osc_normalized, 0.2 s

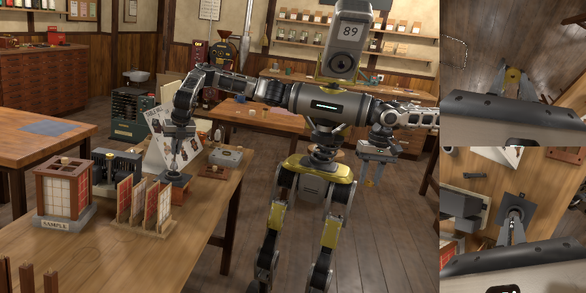R 400 -462 192, -18 -18 -97, -69 72 0, 7. L 344 199 243, 0 0 -100, 34 -94 0, 32. Base. Camera 1503 163 663, -87 -36 -33, -41 90 11

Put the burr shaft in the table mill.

[0.003, 0.006, -0.135, 0.000, 0.000, 0.000, 0.99, 0.000, 0.000, 0.000, 0.000, 0.000, 0.000, 0.60, 0.000, 0.000, 0.000]
